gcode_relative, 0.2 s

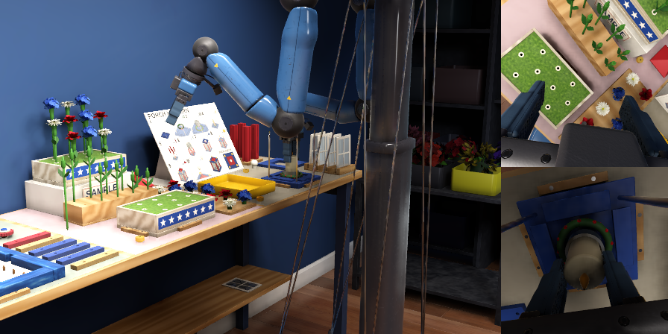R 374 -228 932, 0 0 -100, 0 100 0, 44. L 418 378 1152, 42 20 -89, 61 -79 11, 94. Base. Camera -957 1899 1425, 57 -80 -21, -81 -58 0

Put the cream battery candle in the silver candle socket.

T1 G91 G1 X0.0 Y0.0 Z0.0 A0.0 B0.0 C0.0 S53.4
